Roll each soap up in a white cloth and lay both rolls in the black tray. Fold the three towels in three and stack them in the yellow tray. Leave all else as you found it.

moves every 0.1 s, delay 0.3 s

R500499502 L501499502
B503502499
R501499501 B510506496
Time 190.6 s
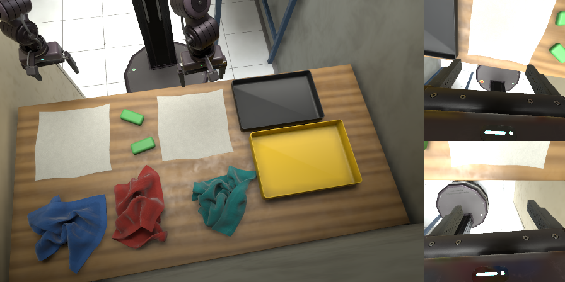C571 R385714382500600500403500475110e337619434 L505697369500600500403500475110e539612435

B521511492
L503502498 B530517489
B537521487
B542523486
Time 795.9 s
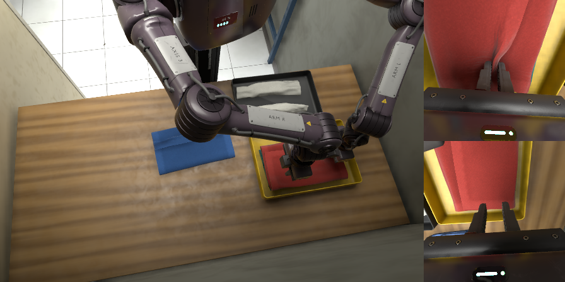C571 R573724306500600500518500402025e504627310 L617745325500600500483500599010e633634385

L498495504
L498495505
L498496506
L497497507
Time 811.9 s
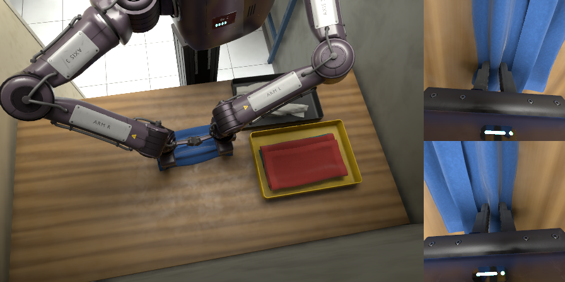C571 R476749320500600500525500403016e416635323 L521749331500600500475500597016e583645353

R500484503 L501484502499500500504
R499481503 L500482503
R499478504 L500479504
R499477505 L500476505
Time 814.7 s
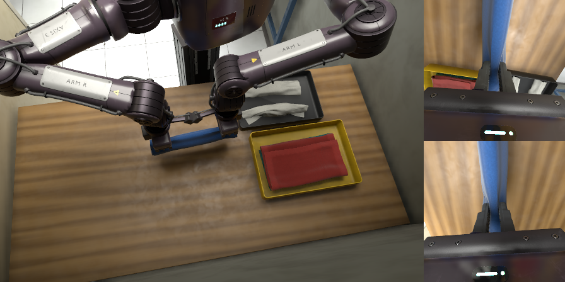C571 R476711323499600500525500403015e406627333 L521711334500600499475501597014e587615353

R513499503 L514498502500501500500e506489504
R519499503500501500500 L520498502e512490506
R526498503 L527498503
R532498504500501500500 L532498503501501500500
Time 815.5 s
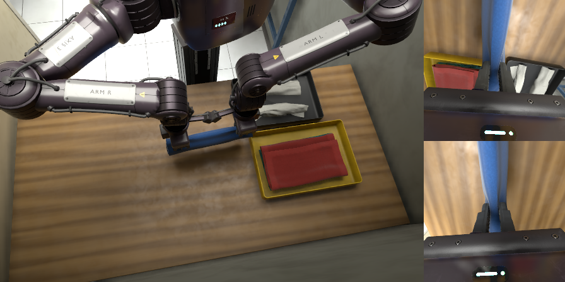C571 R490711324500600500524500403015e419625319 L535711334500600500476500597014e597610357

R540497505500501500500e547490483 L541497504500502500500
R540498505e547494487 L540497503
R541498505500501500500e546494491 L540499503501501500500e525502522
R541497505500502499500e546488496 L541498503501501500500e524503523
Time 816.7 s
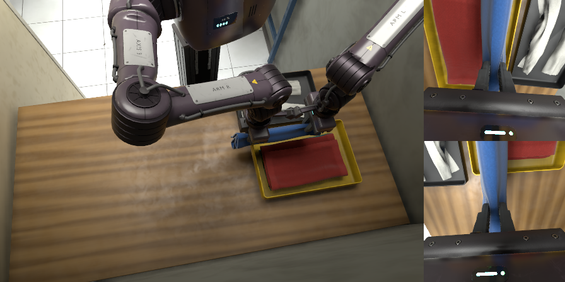C571 R546709328499600500519500402015e483611304 L592709336500600500482500598014e632606389

R524507504 L524506504
R521508505 L521508504
R518509504e520506508 L518509504
R515508503500501500500e518505508 L515508504
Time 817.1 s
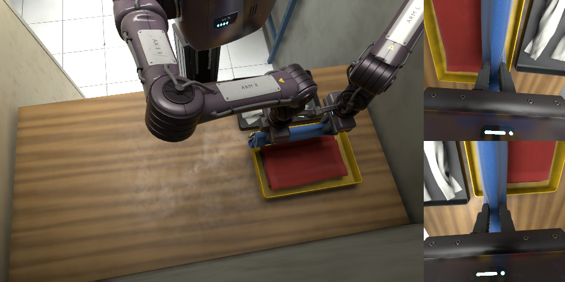C571 R559711329500600500518500402015e495614307 L605711337500600500482500598014e636608395

R512507503e513505506 L512506503e504508505
R508505503e510504505 L509505503e504510504
R505503502 L505503502e503508503
R503501501 L503501501e502508501
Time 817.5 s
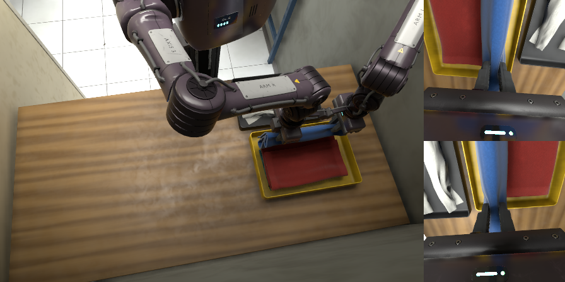C571 R567715331500600500517500401015e502617310 L613715339500600500482500598014e638610399

Le501504500
R499500501 L499499500500501500500
R498500501
hold
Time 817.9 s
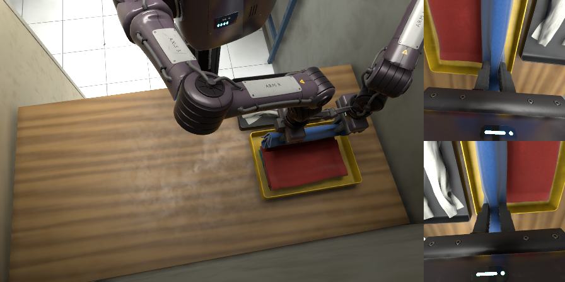C571 R569716331500600500517500401015e504617311 L615716339500600500482500598014e639613400

hold
hold
R498499500 L498499501
R497499500 L497499501
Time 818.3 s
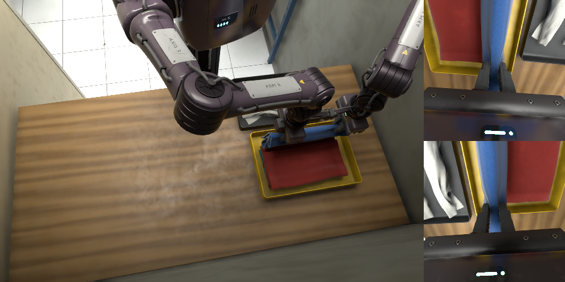C571 R569717331500600500517500401015e504618311 L615716339500600500483500599014e639613400

hold
L498499500
hold
hold
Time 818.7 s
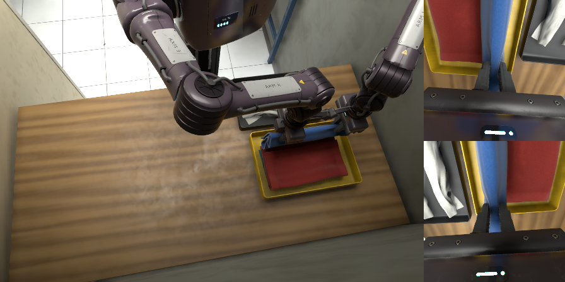C571 R569717331500600500517500402015e504617311 L614716339500600500483500599014e639613400

hold
hold
hold
hold
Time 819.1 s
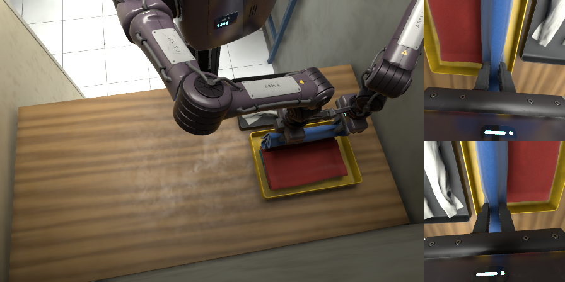C571 R569717331500600500517500401015e504617311 L614716339500600500483500599014e639613400

hold
hold
R498501500 L499500501
R498503500 L499503500
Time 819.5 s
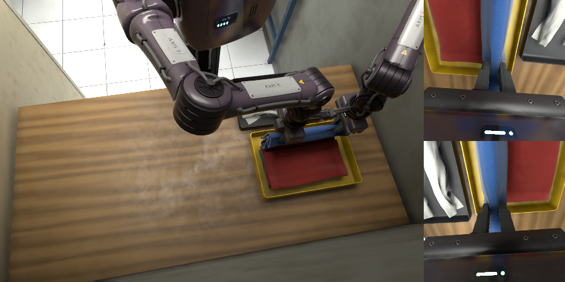C571 R569717331500600500517500401015e504617311 L614716339500600500483500599014e639613400

R499506499 L499506499499500500500
R499509498499500499500 L499509498498499499500
R500511497497500499500 L500511496497499499500
R500511494495500499500 L500511494496500499500
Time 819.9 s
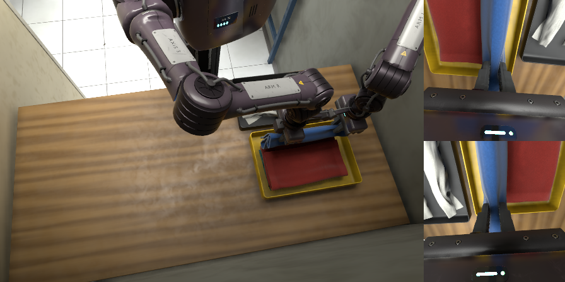C571 R569718330500600500517500401015e504618311 L614718339500600500483500599014e639614400

R500510491494500499500 L501511491494500499500e502512501
R501510488493500498500 L501510489492500499500e503515504
R501510487493500498500 L501509488492500499500e502514502
R501510487493500498500 L502509487493500498500
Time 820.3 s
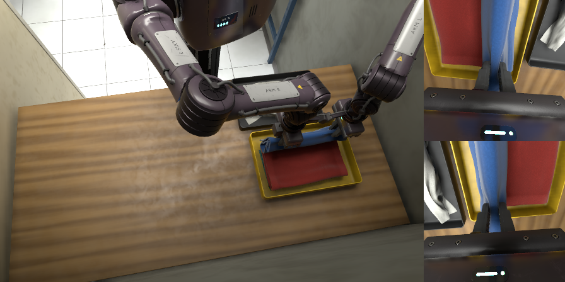C571 R569723328501600493517493402015e506621311 L615723336501600494482507598014e640618400

R501510487492500499500 L502509487493500498500
R501510487493500499500 L501509486492500498500
R501509488493500498500 L501509487493500499500
R501509488494500498500 L501509489494500499500
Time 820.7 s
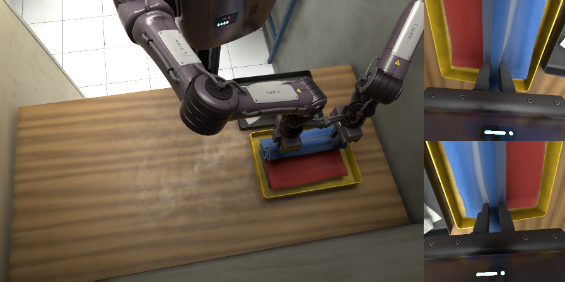C571 R570728322503599484517484403015e507622312 L616728330503599484482516597014e640622401

R500509489494500499500 L501509489494500498500
R501509490495500499500 L501509489494500499500
R501508490495500499500 L501508491495500499504
R500507491496500499500 L501507492496500499500
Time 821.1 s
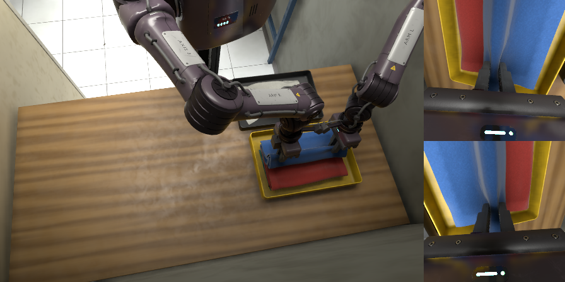C571 R571732316505596474517474405015e509624313 L617732325505597474483526595014e640625400

R500507493497500499504 L500507493
R499506495 L500505494498500499500
R499504497499500500500 L499503497
R499502498 L499502499499500500500
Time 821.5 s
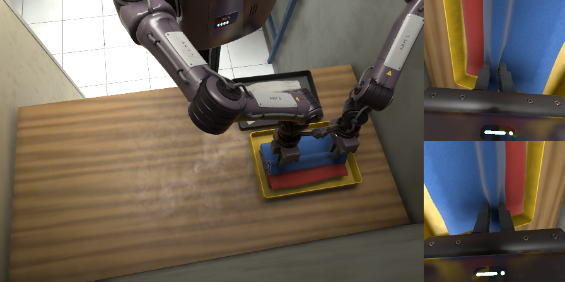C571 R572737312506594468516467407014e511627314 L618737320506595468483533593014e640628399

R499500499
hold
L499499500
hold
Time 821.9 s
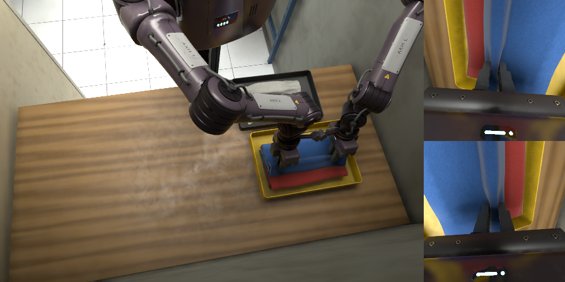C571 R572738311506594467516466407014e512628315 L618738319506594467483534593013e640629398

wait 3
R499498501 L499498500
R498497501 L499496501
R498496502 L498495501
R499495502499500500500 L498495501499500499500
R499495501e503496502 L499495501e500500500
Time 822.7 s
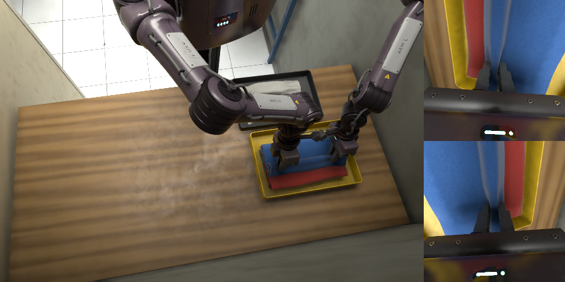C571 R572738311506594467516466407014e512628315 L618738319506594467483534593013e640629399

R499496501e502496501 L499496501e501497498
L499497501
hold
L498499501
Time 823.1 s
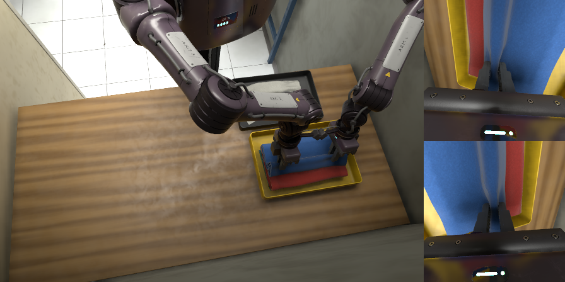C571 R572736311506594466516466408014e512626315 L618736319507594466484535592013e640628399

R498499501
hold
R499499500500500499538 L499499500500500500539
R499499500
